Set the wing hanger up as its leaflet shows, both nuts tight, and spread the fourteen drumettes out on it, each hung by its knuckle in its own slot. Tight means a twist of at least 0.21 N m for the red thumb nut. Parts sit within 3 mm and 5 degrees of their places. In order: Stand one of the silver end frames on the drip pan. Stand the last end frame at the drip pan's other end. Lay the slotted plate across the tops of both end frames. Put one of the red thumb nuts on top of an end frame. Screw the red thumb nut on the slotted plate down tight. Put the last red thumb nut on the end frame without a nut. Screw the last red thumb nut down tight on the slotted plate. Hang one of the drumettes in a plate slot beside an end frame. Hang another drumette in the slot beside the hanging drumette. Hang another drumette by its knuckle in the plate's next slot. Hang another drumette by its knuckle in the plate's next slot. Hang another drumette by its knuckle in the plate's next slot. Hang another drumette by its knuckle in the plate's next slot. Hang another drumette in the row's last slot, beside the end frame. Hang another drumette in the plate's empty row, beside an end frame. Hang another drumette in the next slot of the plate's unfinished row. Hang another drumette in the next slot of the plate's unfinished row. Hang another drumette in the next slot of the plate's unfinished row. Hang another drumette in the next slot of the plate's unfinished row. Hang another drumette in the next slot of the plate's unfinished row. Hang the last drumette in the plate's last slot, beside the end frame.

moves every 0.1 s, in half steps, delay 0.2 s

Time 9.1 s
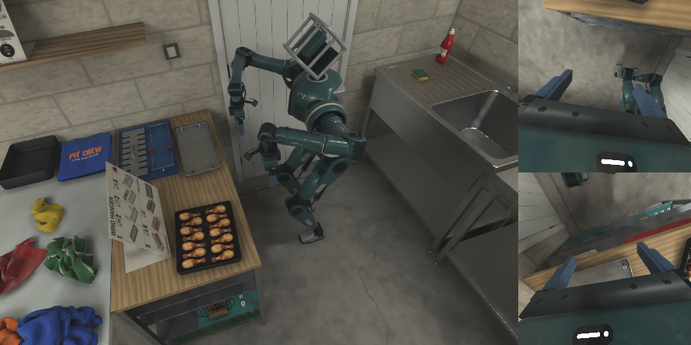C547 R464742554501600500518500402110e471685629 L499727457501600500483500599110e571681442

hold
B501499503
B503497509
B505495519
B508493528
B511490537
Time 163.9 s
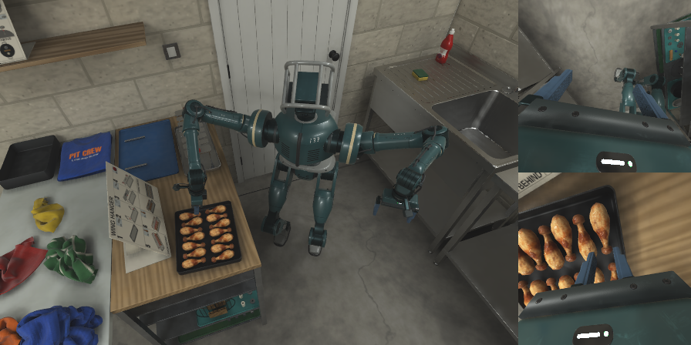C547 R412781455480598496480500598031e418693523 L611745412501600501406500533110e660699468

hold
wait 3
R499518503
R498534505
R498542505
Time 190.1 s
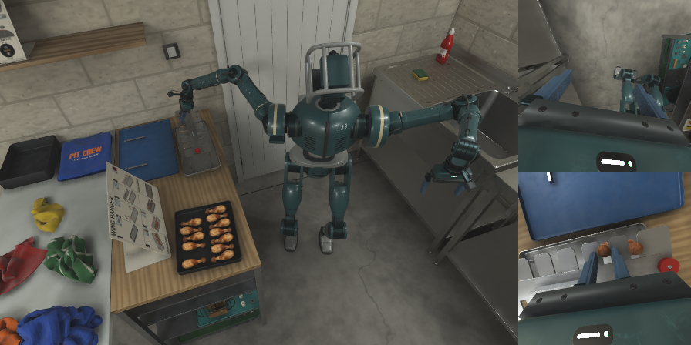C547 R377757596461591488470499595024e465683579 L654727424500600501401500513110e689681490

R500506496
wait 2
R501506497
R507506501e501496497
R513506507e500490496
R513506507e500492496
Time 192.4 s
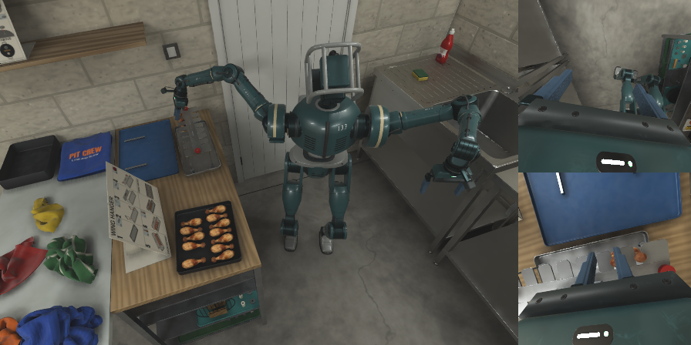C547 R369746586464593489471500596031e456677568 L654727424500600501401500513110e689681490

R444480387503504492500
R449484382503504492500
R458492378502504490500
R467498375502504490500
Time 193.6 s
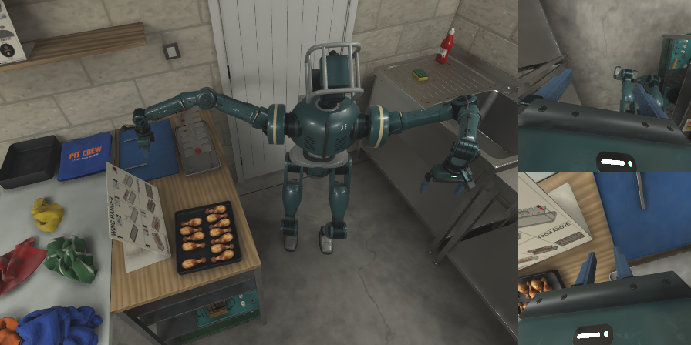C547 R353747508483599498480499598031e434678522 L654727424501600501401500513110e689681490

R552544388501504493500
R559548391500504491500
R563548396498502492500
R566550401499502494500e508498442
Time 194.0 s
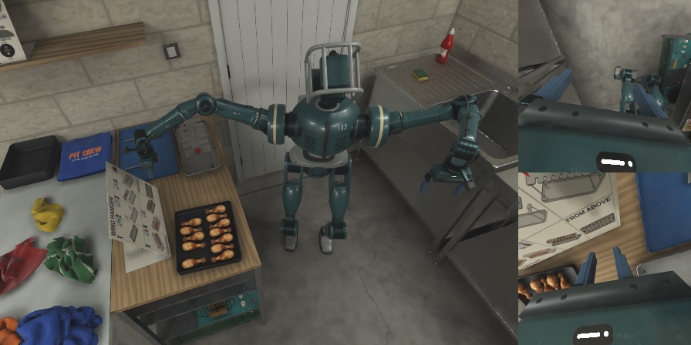C547 R363757484489599499483499599031e435678511 L654727424501600501401500513110e689681490

R570552404501502493500
R573554406501504493500
R571554414499504494500
R567550425499502494500
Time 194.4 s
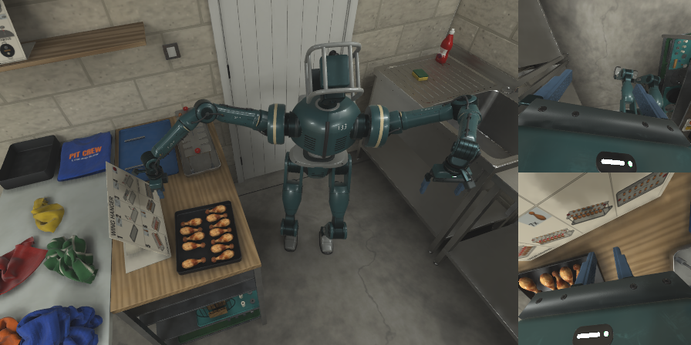C547 R378768463495600500485499599031e437679498 L654727424500600501401500513110e689681490

R557540437
R548534449498502496500
R536526461498502496500
R527518473
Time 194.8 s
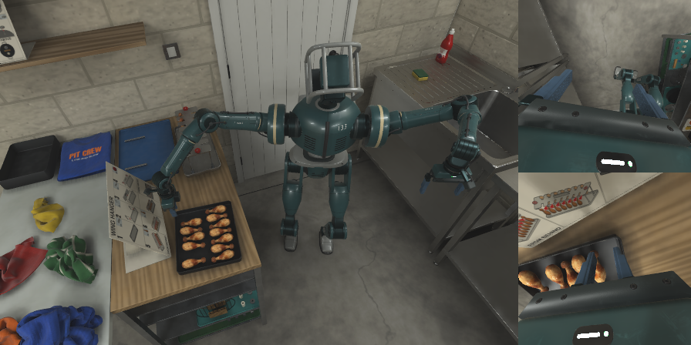C547 R391778447498600501487499599031e439681488 L654727424500600501401500513110e689681490

R512508485
R504502495
hold
hold
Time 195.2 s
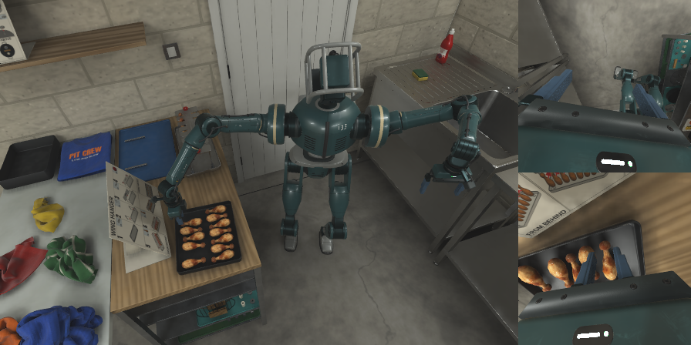C547 R396782443499600500488500599031e440682485 L654727424500600501401500513110e689681490

hold
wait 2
R499518503502502499500
R500536504
R500544504500502500500
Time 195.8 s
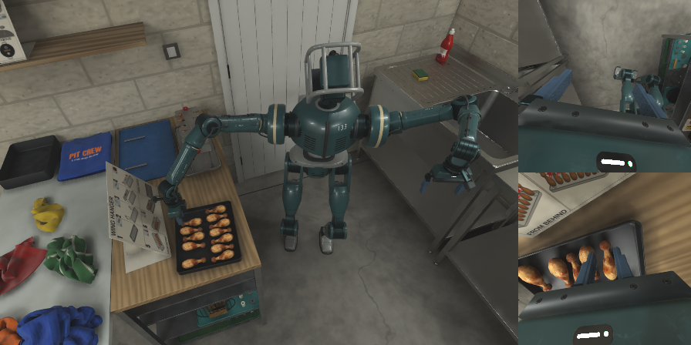C547 R396783443500600500488500599031e440683485 L654727424500600501401500513110e689681490

R499538503
R500530500
R500522500
hold
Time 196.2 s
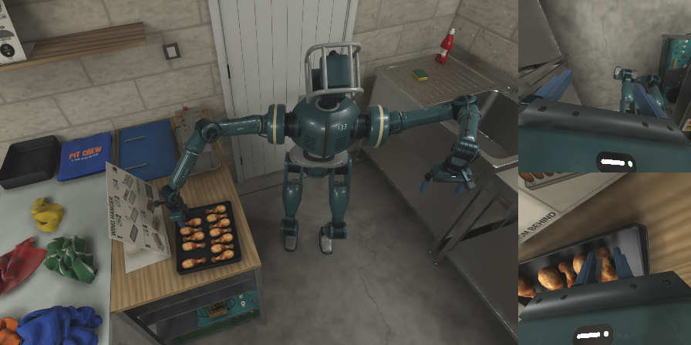C547 R396791443500600500489500599031e439688483 L654727424500600501401500513110e689681490

R500502500
R500500500
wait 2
R500500500500500500497
R500500500500500500496
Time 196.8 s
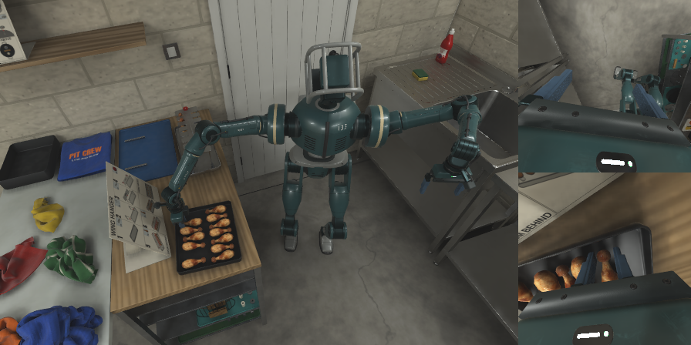C547 R396792443500600500489500599031e439689483 L654727424500600501401500513110e689681490

hold
R500500500500500500497
hold
R500500500500500500497
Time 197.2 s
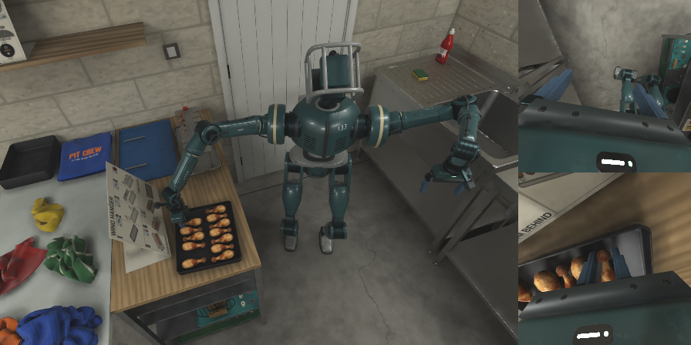C547 R396792443500600500489500599024e439689483 L654727424500600501401500513110e689681490

hold
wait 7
R503484501
R504464500
R510444502
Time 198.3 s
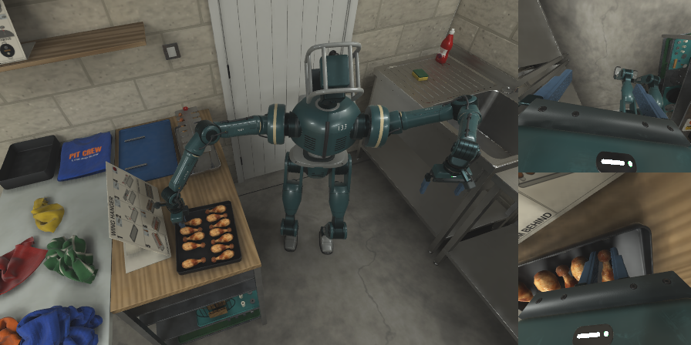C547 R396791444500600500489500599023e439688483 L653727424500600501401500513110e689681490

R518430504
R528418510500500500496
R532408519501498502509
R513408547500496504500
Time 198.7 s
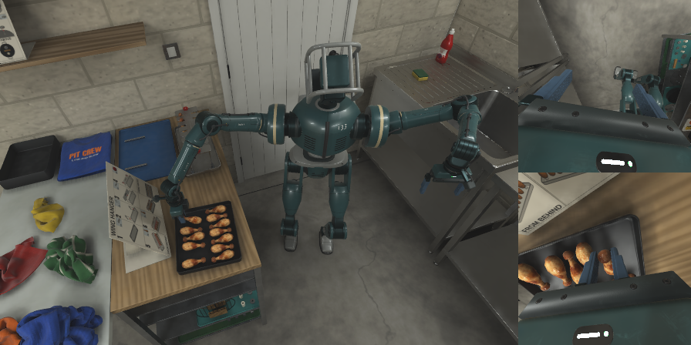C547 R400777444499600500489500599023e442676488 L653727424500600501401500513110e689681490

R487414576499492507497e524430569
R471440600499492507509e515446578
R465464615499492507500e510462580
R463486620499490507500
